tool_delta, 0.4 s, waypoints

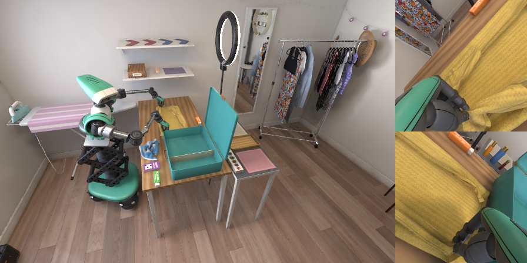R -309 1059 1495, -16 99 -4, 95 17 27, 0, tips 14 38 125, 22 50 126, 8 51 126, -12 47 122, -28 49 109. L -414 1021 1945, -12 99 8, -97 -10 -21, 0, tips 15 -39 125, 21 -52 126, 3 -47 126, -13 -47 122, -28 -49 110. Base. Camera 1895, 1 58 82, 100 -2 0

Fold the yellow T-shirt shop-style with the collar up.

R500517511502500500500t507543476i497476488m496487493r500500500l500501500 L501472529498501502500t506459476i498524488m502512493r500500500l500500500 B500500500
